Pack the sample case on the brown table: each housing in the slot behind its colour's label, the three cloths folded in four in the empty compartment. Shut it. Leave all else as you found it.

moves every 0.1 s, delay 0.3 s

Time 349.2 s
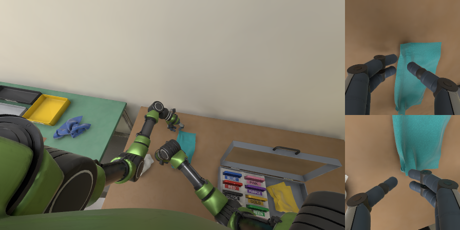C558 R489711298526596494595473482017t500484644i512517645m488518646e548652234 L501711353528596493594471479016t500516644i512483646m488483646e449648278

R500501498500501497500t500496501 L501501500
R500501498500501498500 L501500500500500498500m500499500
R500500498499501498500 L500500500500500498500
R500500497499501498500 L500500500500500498500
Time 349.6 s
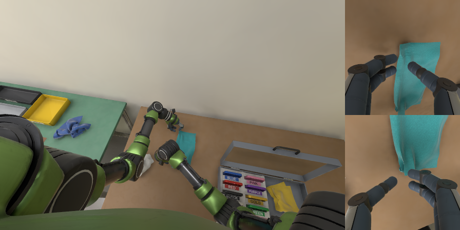C558 R490711298530595493593470481020t500481646i512518647m488518647e548652234 L501711353530595492593469480021t500519646i512482647m488482647e449648279

R500501498500501498500 L500501499
R501503498 L501503499500500499500
R502505498 L502504498
R503506498 L503505499
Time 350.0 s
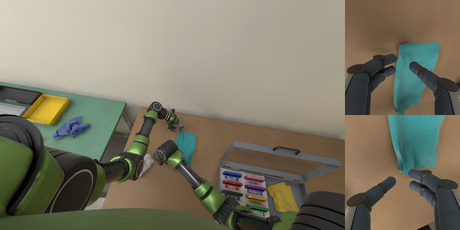C558 R490712297532594492592467480021t500480646i512519647m488519647e547652235 L502712354532594492592467480022t500520646i512481647m488481647e449647279

R503507498 L503507498
R503508499 L503508498
R504509498 L504509498
R504510498 L504509498
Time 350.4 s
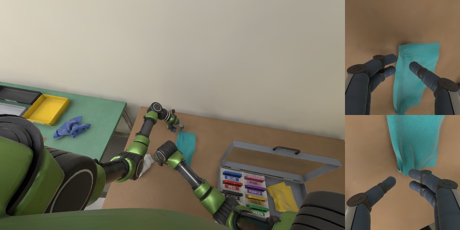C558 R490713297533594492592466480021t500480646i512519647m488519647e547652235 L502713354533594492592466480022t500520646i512481647m488481647e449647279

R504510498 L504510498
R504510498 L504510498
R504510498 L504510498
R504509498 L504509498
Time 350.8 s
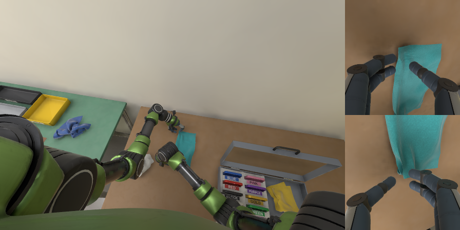C558 R491717296533594492592466480021t500480646i512519647m488519647e548652234 L503716353533594492592466480022t500520646i512481647m488481647e449647280

R504509498500500500500 L503508498
R503508498 L503507499
R503507498 L503507499
R502506499 L503506499
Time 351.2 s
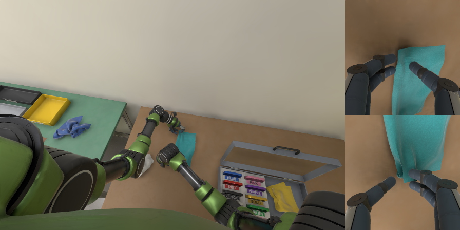C558 R492720296533594492592466480021t500480646i512519647m488519647e548652234 L505720353533594492592466480022t500520646i512481647m488481647e450647281

R502504499
hold
L500500499
hold
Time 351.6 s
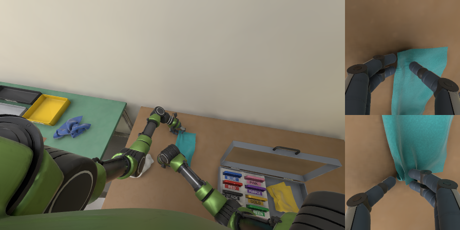C558 R494723296533594492592466480021t500480646i512519647m488519647e549652233 L506723353533594492592466480022t500520646i512481647m488481647e450646283

Rt500499500
hold
R501501499500500502500 L502500498500500503500
R502501499501500505500 L504501498502500508500
R503501498502500509500 L505503497503500513500
R503501498503500510500 L506503497504500516500
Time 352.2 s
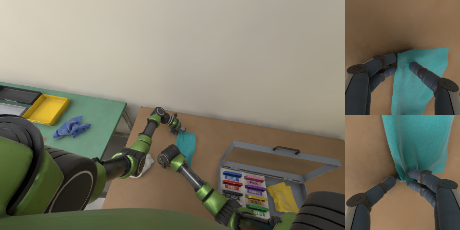C558 R494723296533594492592466480021t500480645i512519647m488519647e549652233 L506724353533594492592466480022t500520646i512481647m488481647e451646283

R502500498503500509500t500498500 L505503498503500514500
L503501498502500508500m500499500
R500500500
Rt500501500
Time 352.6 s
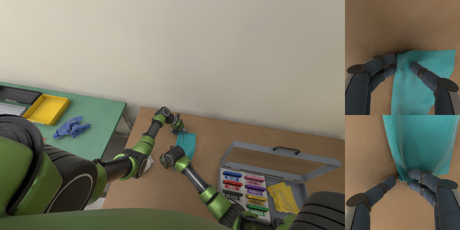C558 R494724296523597494595476479021t500480645i512519647m488519647e552652230 L507724353518598495596481479021t500520646i512482646m488482647e452646282

R500500500t500504500i500495500m500495500 Lt500495500i500504500m500504500
Li500504500
Rt500504500i500495500m500494500 Lt500494500i500504500m500504500
Rt500504500i500495500m500494500 Lt500494500i500504500m500505500
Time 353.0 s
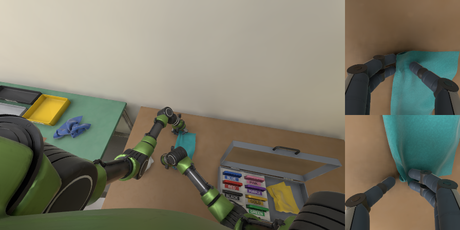C558 R494724296520598495596479479021t500480645i512518647m488518647e553652228 L507725352513599496597486479020t500519646i512482646m488482646e453646281

R500500499t500504500i500495500m500494500 Lt500494500i500504500
Rt500504501i500495500m500494500 Lt500494499i500504500m500504500
Rt500504501i500494500m500494500 Lt500494500i500504500m500505500
Rt500505500i500494500m500494500 L500500499t500495500i500504500
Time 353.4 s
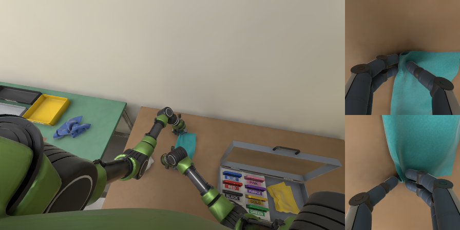C558 R494724296520598495596479479010t500485645i512513647m488512647e553652228 L507725352514599496597486479009t500513646i512487646m488487646e453646281

Rt500506500i500494500m500494500 L500501499t500495500i500504500m500505500
R500500499t500506499i500494499m500494499 Lt500495500i500504500m500505500
R501501499t500506499i500494499 L500502499t500495500i500505500m500505500
Rt500503499i500497499m500498499 Lt500498499i500505500m500506500
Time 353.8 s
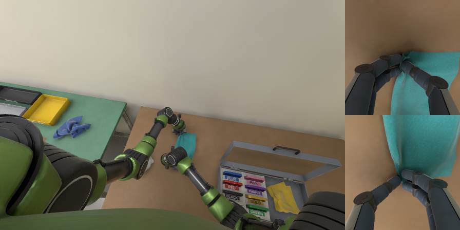C558 R494724296520598495596479479000t500490646i512506647m488505647e553652228 L507725352514599496597486479000t500506646i512491646m488492647e453646281

Rt500513494i500489495m500490495 L500502499i500506499m500507499
Rt500523487i500481490m500481490 L500501499i500507499
Rt500531480i500475485m500476485 Lt500491496i500505497m500506497
R500501499t500530481m500476486 Lt500480490i500513493m500513493
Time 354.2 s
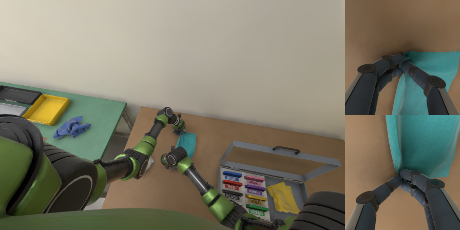C558 R494724296520598495596479479000t500491647i512505648m488504647e553652228 L507725353514599497597486479000t500507647i512493648m488494648e454646281

Rm500477487 Lt500470482i500520488m500521488
Ri500477487 Lt500468479i500523487m500524486
L500501499
Lt500470480
hold
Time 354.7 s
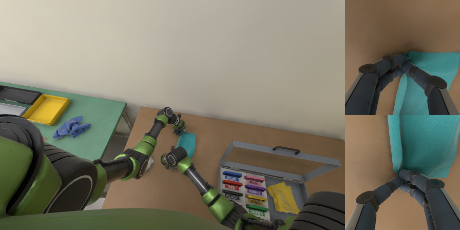C558 R494724296520598495596479479000t500493645i512504647m488502646e553652228 L507725352514599496597486479000t500505646i512494647m488496647e453646281

hold
R501498499500500502500 L501497499500500501500
R501494499500500503500 L501493499501500502500
R502490498501500504500t500528482 L502488499501500503500
R502486498501500504500 L502486498501500503500
R503484498501500505500 L502483498501500504500
R503482498501500506500 L502482498501500504500
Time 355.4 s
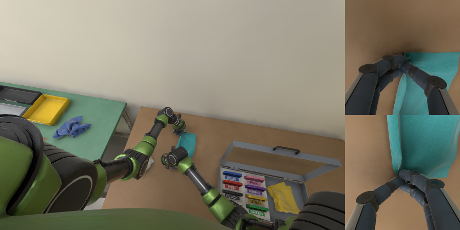C558 R495723296518598495596481479000t500493645i512503647m488501646e554652227 L507724352512599497597487479000t500505646i512495647m488496647e454647280

R503481498502500507500 L503480498501500504500
R504480498502500507500 L504479498501499504500
R505478498502500507500 L505478497502500505500
R506477498502500507500 L505477497502500505500
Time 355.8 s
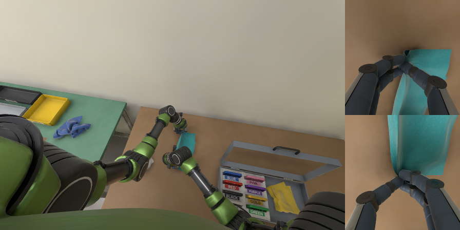C558 R495718296512599496597487479000t500493645i512503647m488501646e556651224 L508719352508600498597491478000t500505646i512495647m488496647e454647279

R506476498501500506500 L506475498501500505500m500523487
R506476498501500504500 L506474498
R506475497 L506474498
R507475497 L506475497
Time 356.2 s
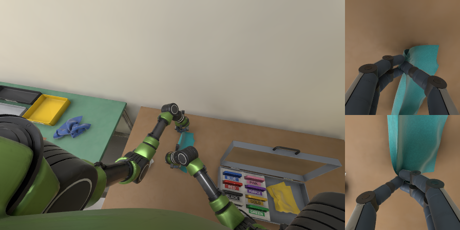C558 R497711295504600499598496479000t500493645i512503647m488501646e558651219 L509711352503600500598497479000t500505646i512495646m488496647e454647277

R507475497 L507475497
R508476497 L508475497
R508477497 L508476497501500500500
R508478497 L508477497
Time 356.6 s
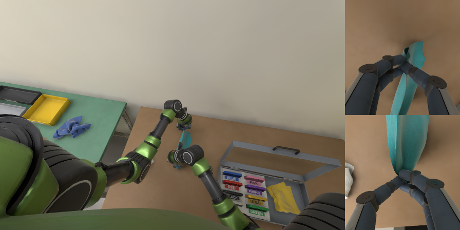C558 R499702295500600500598500479000t500493645i512503647m488501646e559650216 L511702351500600500598500479000t500505646i512495646m488496647e455647278

R508479497 L508478497
R507480497 L508479497
R507482497 L508481497
R507483498 L507483497
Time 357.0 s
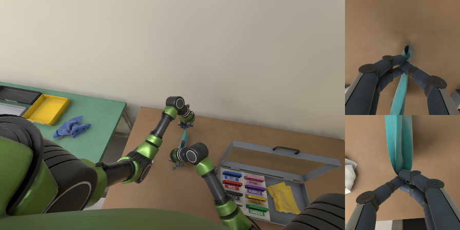C558 R502694294500600500598500479000t500493645i512503647m488501646e559650215 L514694350500600501598500479000t500505646i512495646m488496647e456647278

R506485498 L506485497
R505488498 L505487498
R503492498 L503492498
hold
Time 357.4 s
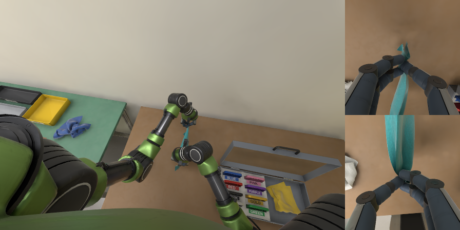C558 R505687293500600500598500479000t500493645i512503647m488501646e559650214 L517687350500600501598500479000t500505646i512495646m488496647e458646279

hold
hold
hold
hold
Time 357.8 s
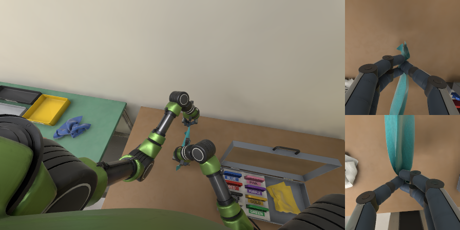C558 R506684293500600500598500479000t500493645i512503647m488501646e559650214 L519684349500600501598500479000t500505646i512495646m488496647e459646280

R499500499 L499499499
R498500499
hold
hold
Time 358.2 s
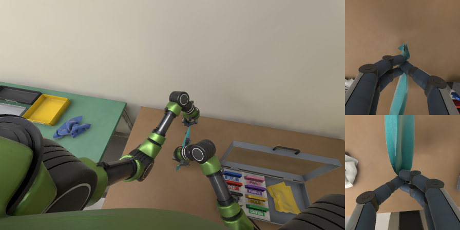C558 R506684293500600500598500479000t500493645i512503647m488501646e559650214 L519684349500600501598500479000t500505646i512495646m488496647e459646280

hold
hold
hold
hold
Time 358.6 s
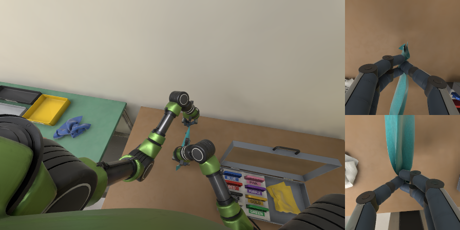C558 R506684293500600500598500479000t500493645i512503647m488501646e559650214 L519684349500600501598500479000t500505646i512495646m488496647e459646280

hold
hold
hold
R497500500 L497500500
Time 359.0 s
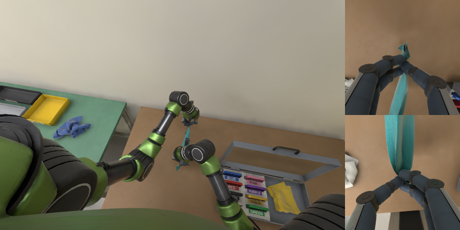C558 R506684293500600500598500479000t500493645i512503647m488501646e559650214 L519684349500600501598500479000t500505646i512495646m488496647e459646280

R494500501 L494501501
R490501502 L490501501
R487501502 L487502502
R485502502 L484502502
R483503502 L482502503
R482503503 L482502503
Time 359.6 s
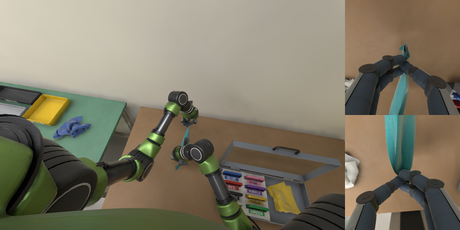C558 R504684294500600500598500479000t500493645i512503647m488501646e558650215 L517684350500600501598500479000t500505646i512495646m488496647e458646280

R482503503 L482503503
R482503503 L482503503499500501500
R482502504 L482503503
R482502503 L481503503
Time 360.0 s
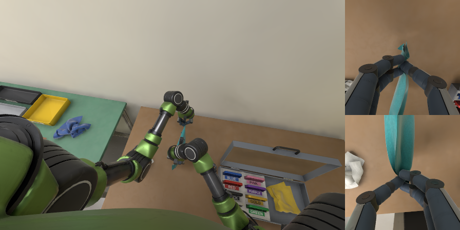C558 R498685295500600500598500479000t500493645i512503647m488501646e558651219 L511685351500600501598500479000t500505646i512495646m488496647e456647279

R482503503 L482503503
R482503503 L482503503
R484504502 L484503503
R489505502501500501500 L489504502
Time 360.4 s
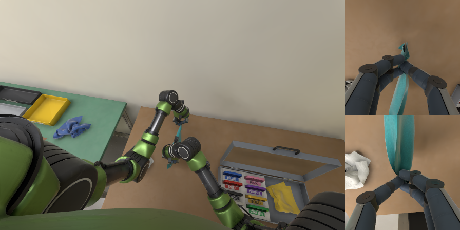C558 R492686296500600500598500479000t500493645i512503647m488501646e556651223 L505686352500600500598500479000t500505646i512495646m488496647e454647278

R496506500501500502500 L495506500501500501500
R503508498501500503500 L502508498501500502500
R509510497501500504500 L508510497501501503500
R513512496501500504500 L512511496501501503500
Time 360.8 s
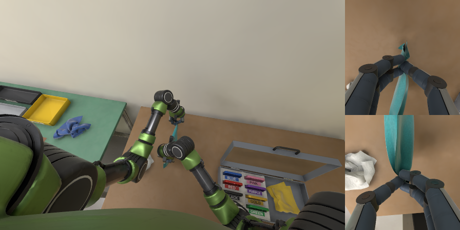C558 R487688298500600500598500479000t500493645i512503647m488501646e554652226 L499688354500600500598500479000t500505646i512495646m488496647e452647278

R514512496501500504500 L514512496501500503500
R514512496501500504500 L514512496501500503500
R514512496501500504500 L514512496501500503500
R514512496501501504500 L514511496501500503500
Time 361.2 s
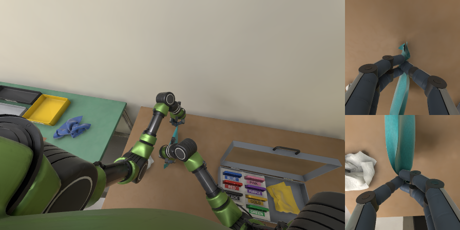C558 R489691297496600501598504479000t500493645i512503647m488501646e556651223 L501691353497600501598503478000t500505646i512495646m488496647e453647278

R514512496501501504500 L514512496501500503500
R514512496501500503500 L514512496501500503500
R514512495501500503500 L514512496501500503500
R513512496501500504500 L513512496501500503500
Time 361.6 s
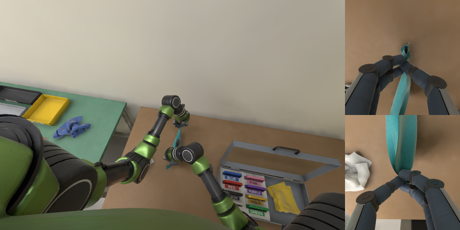C558 R493696296491600502597509479000t500493645i512503647m488501646e559650217 L506696352493600501597507478000t500505646i512495646m488496647e455647278

R514513496501500504500 L514512496501500503500
R514512496502500504500 L513512496501500503500
R514512496502500503500 L514511496501500503500
R513512495501500503500 L514511496501500503500
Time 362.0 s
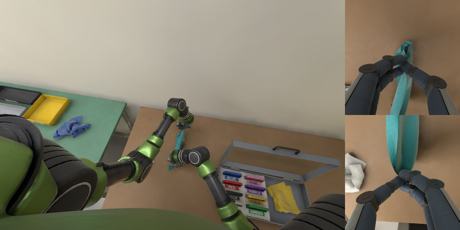C558 R498700295486599503597514478000t500493645i512503647m488501646e560649212 L511701351489599502597512478000t500505646i512495646m488496647e457647278

R513512496501500504500 L514512495501500503500
R514513496501500504500 L513512496501500503500
R514512496501500504500 L513512496501500503500
R513512496501500503500 L513512496501500503500
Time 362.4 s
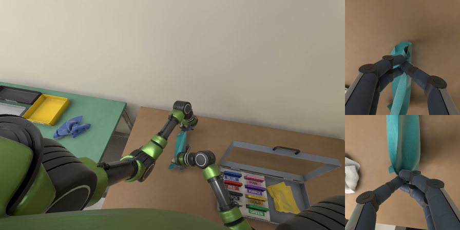C558 R503705294482598505596519479000t500493645i512503647m488501646e559648207 L516705350485599503596516479000t500505646i512495646m488496647e460646280

R513512496501500503500 L513512495501500502500
R514512496501500503500 L514512496501500502500
R514512496501500504500 L514511496501500503500
R514512496501500504500 L514511496501500503500
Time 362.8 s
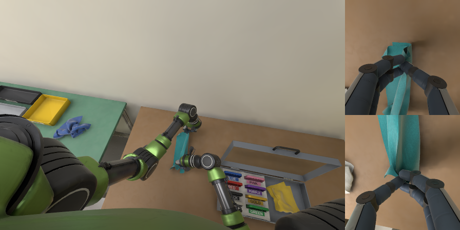C558 R509710293476597506595524479000t500493645i512503647m488501646e556647202 L521710349480598504596520479000t500505646i512495646m488496647e464644281

R513512496501500504500 L513512496501500503500
R513512496501500503500 L513512496501500503500
R513512496501500503500 L513512496501500503500
R514513496501500503500 L513511496501500503500
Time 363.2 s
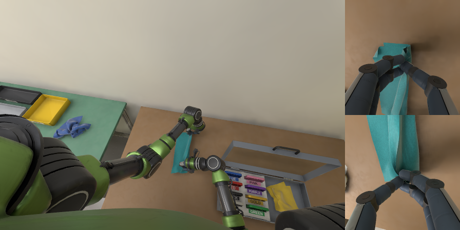C558 R514714292472596507593529479000t500494645i512503647m488501646e553647200 L526715348477597505595524479000t500505646i512495646m488496647e468642283

R513512496501500504500 L513511496501500503500
R512511497501500503500 L512510497501500502500
R509509497501500503500 L510509497501500502500
R507507498 L507507498
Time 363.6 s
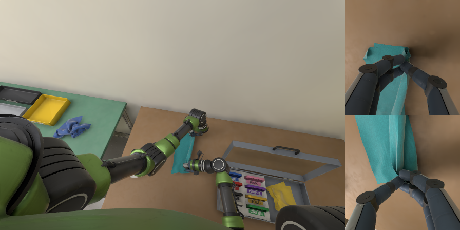C558 R518718291468594508592533480000t500494645i512503647m488501646e549647200 L530719347473596506594528479000t500505646i512495646m488496647e472640285

R505505498500500501500 L505505498
R503502499
L501500499500500500500
hold
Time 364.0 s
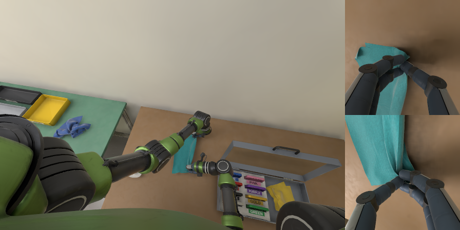C558 R522722290464593509591537480000t500494645i512503647m488500646e546647201 L534722346470595507593531480000t500505646i512495646m488496647e477638287

hold
R499500499
hold
R501500499 L501499499
R503499498 L502499498
R505499498500500499500 L504499498
R506500497 L504499498
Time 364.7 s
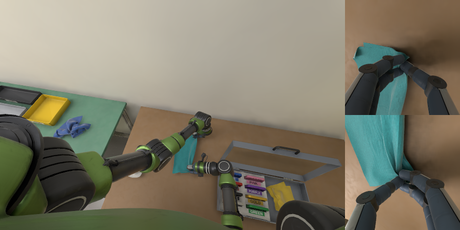C558 R523722290464593508591537480000t500494645i512503647m488500646e546647202 L535723346470595507593531480000t500505646i512495646m488496647e477637287

R507500497499500498500 L505499498
R508500497499500497500 L506499498
R509499497 L507499498
R509499497500500498500 L507499498
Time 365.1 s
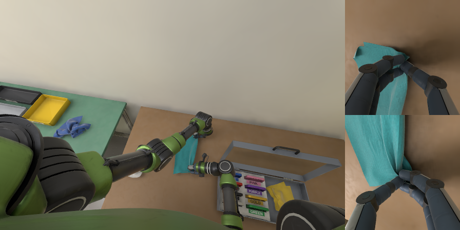C558 R525722289465593508591536480000t500494645i512503647m488500646e544647202 L536723346470595507593531480000t500505646i512495646m488496647e479636288

R508499497500500498500 L506499498
R507500497499500497500 L505499498
R506500498 L504499498
R504499498 L504499498
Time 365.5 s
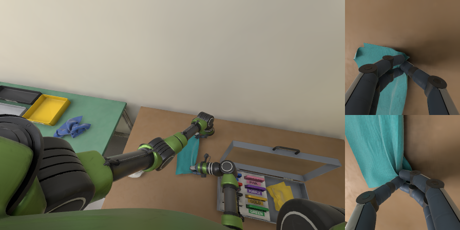C558 R528722289467594508592534480000t500494645i512503647m488500646e543647202 L539723345470595507593531480000t500505646i512495646m488496647e480635288

R502499499500500499500
hold
R500500499
hold
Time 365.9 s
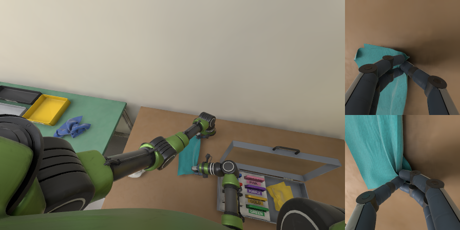C558 R530722288469595507593531480000t500494645i512503647m488500646e542647202 L541723345470595507593531480000t500505646i512495646m488496647e482634289

hold
Rt500527483m500479487 Lt500471481i500522488m500522487
Rt500518489i500486492m500488492 Lt500480487i500514492m500514491
Rt500501497i500503498m500505498 Lt500499496i500499498m500498498
Rt500488500i500514500m500515500 Lt500513500i500488500m500486500
Rt500485501i500516500m500518501 Lt500516501i500486501m500484501
Rt500486502i500515501m500516502 Lt500515501i500487501m500486501
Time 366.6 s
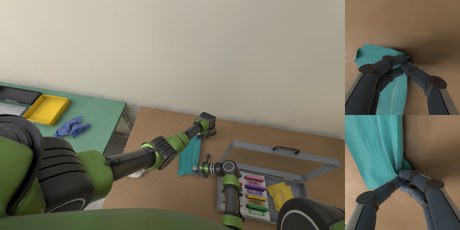C558 R531722288470595507593531480000t500493645i512503647m488501646e542647202 L541723345470595507593531480000t500505646i512495646m488496646e482634289

Rt500494501i500507501m500508501 Lt500506501i500494501m500494501
Ri500502500 Lt500501500m500499500
Rt500501500i500499500
R501499499 L501499499
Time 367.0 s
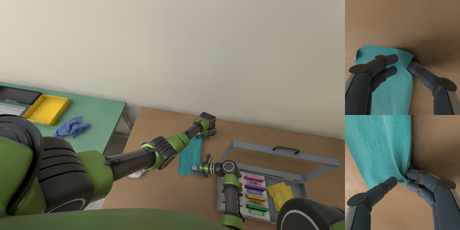C558 R531722288470595507593531480022t500480645i512519646m488518646e542647202 L541723345470595507593531480022t500520645i512482646m488481646e482634289

R503499498 L503498498
R505498498500500498500 L506498498500500499500
R507499497499500496500 L507498497499500496500
R508498497499500494500 L508498497499500494500
R509498497498500492500 L508498497498500492500
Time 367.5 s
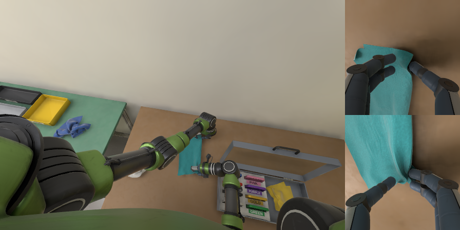C558 R531722288470595507593531480022t500480645i512519646m488519647e542647202 L542723344470595507593531480023t500520645i512480647m488481647e482634289

R508495497498500491500 L508496497498500491500
R506493497498500490500 L506492498498500490500
R502487498498500489500 L502486499498500489500
R498481500497500489500t500496500i500504500m500504500 L497481499497500489500t500504500i500497500m500496500
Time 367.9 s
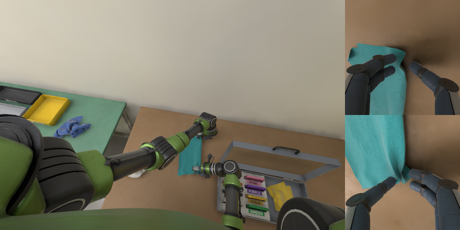C558 R535722287477597505595523479022t500480645i512519646m488519647e542646201 L545722344477597505595523479023t500520645i512480647m488481647e481635289

R492474502498500490500 L491474501497500490500
R486470503498500491500t500496500i500504500m500504500 L486470503498500491500i500496500
R479469504498500492500t500496500i500504500m500504500 L480469504498500493500t500504500i500496500m500496500
R476471505498500494500 L476472504499500494500
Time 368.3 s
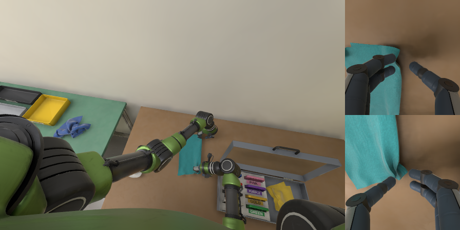C558 R536718287488599503597512479023t500479645i512520646m488520647e544646198 L547718343488599503597512479024t500521645i512480647m488480647e477638287

R481480503 L482481503499500496500t500502500
R490490501500500499500 L490490501
hold
hold
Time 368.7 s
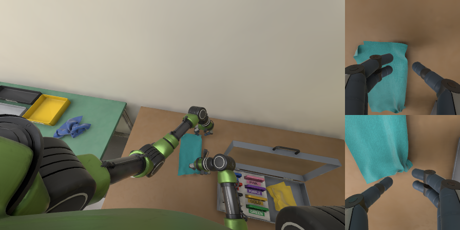C558 R530707288499600500598501479034t500474645i512525646m488525647e553646199 L540707345499600500598501479034t500526646i512475647m488475647e467643282

hold
L498502498
L496505497
L493509495
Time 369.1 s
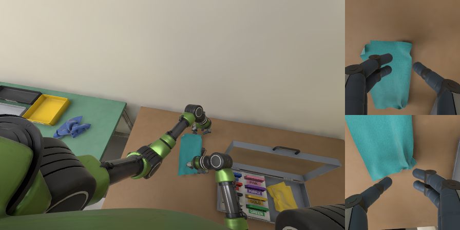C558 R528705288500600500598500479035t500473645i512525647m488526647e553646199 L539705345500600500598500479035t500527646i512475647m488474647e467643282

L492512493
L490515491
L489517491
L489518491
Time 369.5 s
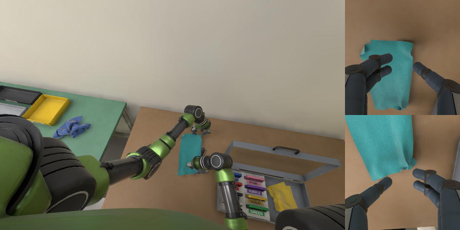C558 R528705288499600500598501479035t500473645i512525647m488526647e553646199 L537708344500600500598500479035t500527646i512475647m488474647e466644281

L488518490
L488518490
L488517490
L488518490
